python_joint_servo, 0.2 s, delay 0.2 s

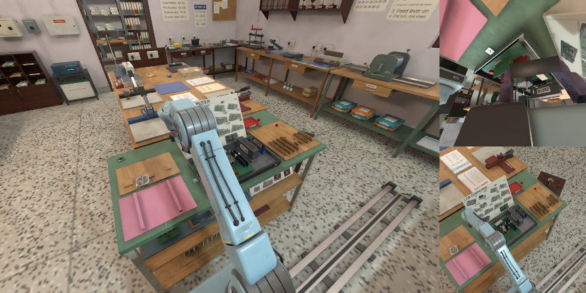R joints 2 47 -1 67 -36 89 -86, 661 -64 137, -17 -17 -97, 86 -50 -6, 61. Torso joints 446. Base. Camera 13 139 666, 67 -41 -62, -52 -85 0
arm.servo_j([0.039, 0.825, -0.019, 1.178, -0.629, 1.554, -1.500])
arm.gripper.move(0.061)
torso.move(0.446)
base.move(0.000, 0.000, 0.000)

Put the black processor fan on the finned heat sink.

arm.servo_j([0.153, 0.933, -0.197, 1.037, -0.748, 2.069, -1.330])
arm.gripper.move(0.052)
